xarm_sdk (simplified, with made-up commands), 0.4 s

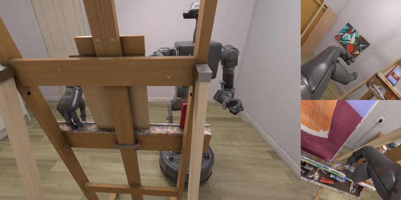R 585 -616 1013, -6 6 -100, 98 -17 -7, 17, tips 15 30 124, 24 60 126, 6 64 125, -10 41 61, -22 40 55. L 429 61 958, 74 -67 0, -66 -73 -17, 30, tips 15 -24 124, 24 -69 126, 6 -69 125, -10 -41 66, -22 -39 59. Camera 1075 -351 1341, -90 1 -44, 3 100 -3
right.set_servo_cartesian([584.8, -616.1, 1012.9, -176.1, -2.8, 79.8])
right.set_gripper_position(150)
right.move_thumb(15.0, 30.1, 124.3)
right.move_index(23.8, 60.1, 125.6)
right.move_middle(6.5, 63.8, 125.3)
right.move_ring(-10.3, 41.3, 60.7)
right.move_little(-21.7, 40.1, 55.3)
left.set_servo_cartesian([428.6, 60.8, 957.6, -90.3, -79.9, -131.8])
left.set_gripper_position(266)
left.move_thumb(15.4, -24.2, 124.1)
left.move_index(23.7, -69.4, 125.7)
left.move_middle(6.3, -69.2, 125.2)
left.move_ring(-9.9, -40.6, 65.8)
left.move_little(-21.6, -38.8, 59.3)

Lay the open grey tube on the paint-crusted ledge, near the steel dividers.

right.set_servo_cartesian([584.2, -615.0, 1004.1, -176.3, -3.3, 79.3])
right.set_gripper_position(18)
right.move_thumb(16.5, 34.2, 123.3)
right.move_index(23.6, 58.0, 125.0)
right.move_middle(6.2, 62.3, 124.4)
right.move_ring(-10.5, 41.5, 60.5)
right.move_little(-21.4, 40.0, 55.3)
left.set_servo_cartesian([427.9, 61.5, 957.9, -90.1, -79.9, -132.0])
left.set_gripper_position(269)
left.move_thumb(15.3, -24.4, 124.1)
left.move_index(23.7, -69.5, 125.6)
left.move_middle(6.3, -69.3, 125.6)
left.move_ring(-9.9, -40.7, 65.9)
left.move_little(-21.2, -38.8, 58.5)
